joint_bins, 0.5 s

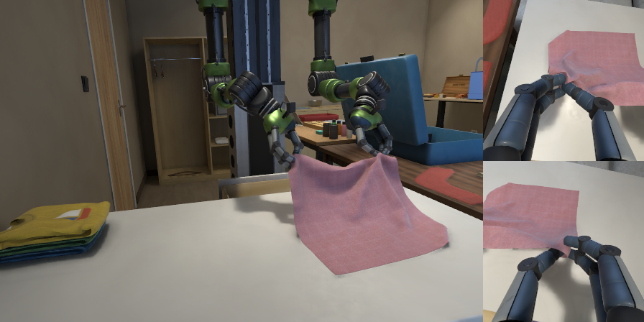R joints 2 -7 103 44 -73 58, 544 -158 959, 62 2 -78, 16 -98 10, 0, tips 0 0 144, 12 9 142, -12 6 147. L joints -7 -4 97 45 -62 67, 567 95 951, 62 -5 -78, -9 -100 0, 0, tips 0 6 144, 12 -5 146, -12 -2 147. Torso joints 778. Base. Camera 1226 -517 1149, -92 30 -24, 32 95 -4

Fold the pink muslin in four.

127 108 124 133 140 117 0 128 128 128 128 128 128 128 128 128 127 108 129 133 137 119 0 128 128 128 128 128 128 128 128 128 128 128 128 128
